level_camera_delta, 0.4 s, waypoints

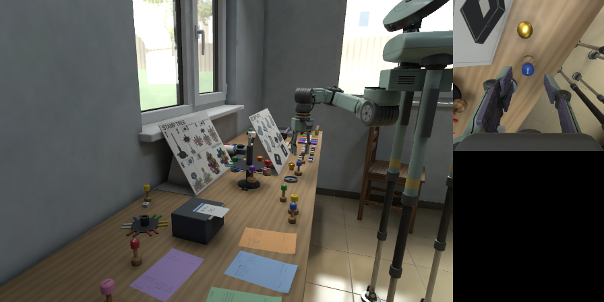R 338 319 1234, 0 100 0, 99 0 12, 49. Base. Camera 436, 0 25 97, 100 0 0

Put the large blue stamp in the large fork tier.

R499503500500501500500 B500500500
